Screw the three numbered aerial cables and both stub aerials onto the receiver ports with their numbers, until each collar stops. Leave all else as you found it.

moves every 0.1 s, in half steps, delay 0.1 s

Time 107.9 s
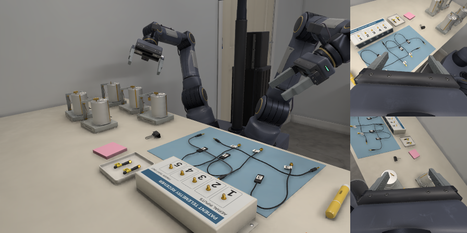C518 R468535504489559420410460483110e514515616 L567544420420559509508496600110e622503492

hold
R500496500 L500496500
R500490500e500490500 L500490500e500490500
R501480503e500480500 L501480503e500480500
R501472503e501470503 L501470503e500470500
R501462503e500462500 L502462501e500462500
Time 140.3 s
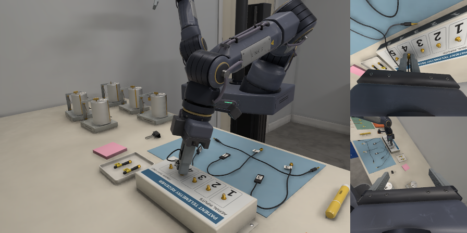C518 R468473504489559420410460483110e514453617 L500577376474596498511501401008e575500424

hold
hold
hold
hold
hold
L500498500500452500500
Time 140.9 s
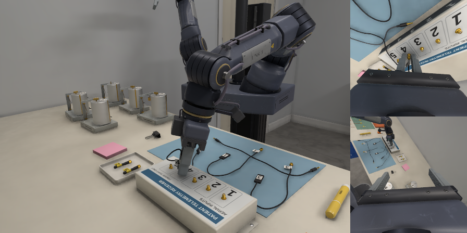C518 R468473504489559420410460483110e514453617 L500578376474597499502500400014e575502424

L500498500500406500500
L502496501500388500500e482452522
L502496501500386500500
L502498501500384500500
L502498501500382500500
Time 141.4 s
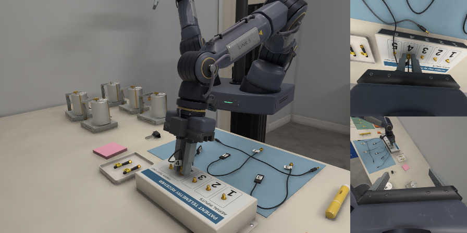C518 R468473504489559420410460483110e514453617 L500578376484597480578500437014e571492428

L504498500500382500500
L502498501498382499493e435524528
L501498503498418499500
L501498503499458502500
L504498500499490502500
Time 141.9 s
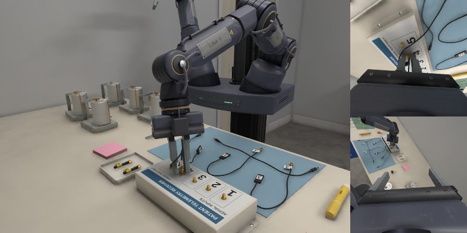C518 R468473504489559420410460483110e514453617 L500577376507597475597500525012e555494436

L504500502500506500500
L502500501500546500500
L502500501500590500500
L501500503500616500497
L501500503501622498500
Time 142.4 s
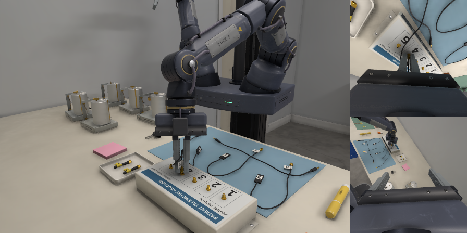C518 R468473504489559420410460483110e514453617 L500577376495596474598500482008e560490434

L501500503501620498500
L501500503500618500500e559540462
L501500503500616500500
L501500503501614498507
L501500503500588500500
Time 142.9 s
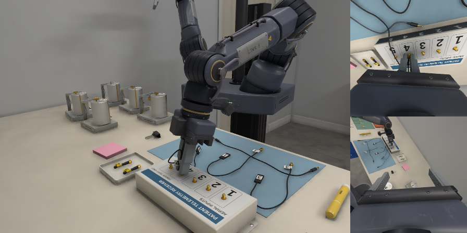C518 R468473504489559420410460483110e514453617 L500577376475596492529500404007e575496425

L501500503500544500500
hold
L501500503500498500500
L500498500498464499500
L503498499498420499500
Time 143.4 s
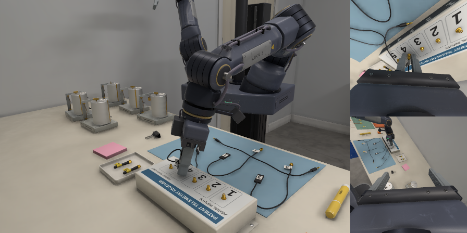C518 R468473504489559420410460483110e514453617 L500578376474597498510500401014e575501424

L502496501500394500500
L502496501500388500500
L500498500500384500500e454468531
L502498501499382502500
L504498500500380500500
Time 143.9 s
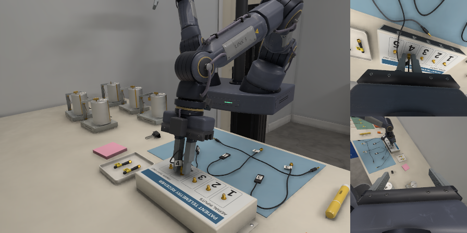C518 R468473504489559420410460483110e514453617 L500578376486597478585500447014e569491430

L502498501500380500500
L501498503498402499493
L501498503498444499500
hold
L504498502500500500500
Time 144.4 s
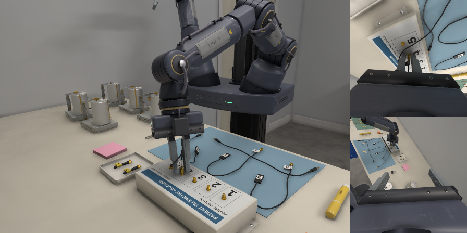C518 R468473504489559420410460483110e514453617 L500577376507596475597500525009e554493437

L502500501500528500500
L502500501502572501500e545484480
L502500501502608501497
L502500501500618500500
L501500503500618500500
